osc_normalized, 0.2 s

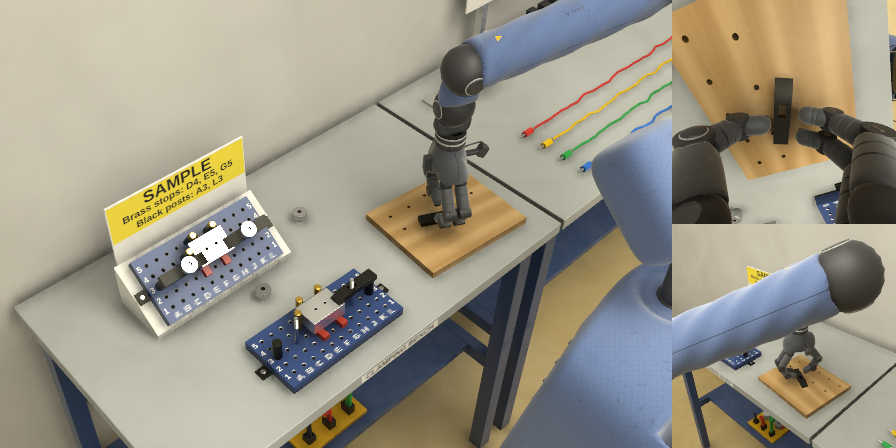R 660 -226 901, -2 1 -100, -93 37 2, 30, tips 0 -27 158, 15 26 160, -15 26 160. Base. Camera -259 766 2155, 57 -44 -70, -61 -79 1

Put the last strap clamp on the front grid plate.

[-0.001, 0.000, -0.018, 0.000, 0.000, 0.000, 0.60, 0.000, 0.000, 0.000, 0.000, 0.000, 0.000, 0.000, 0.000, 0.000, 0.000, 0.000, 0.000]
